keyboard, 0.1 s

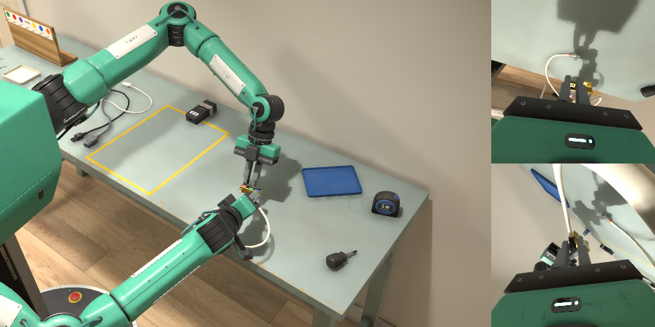R 4 924 954, 41 31 86, -66 75 5, 17. L -1 939 1026, -22 91 -36, 89 4 -45, 11. Camera 1836, -1 65 76, 100 1 0

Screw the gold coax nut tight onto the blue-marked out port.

R> f1 k3 q2 l5 z9 L> x11
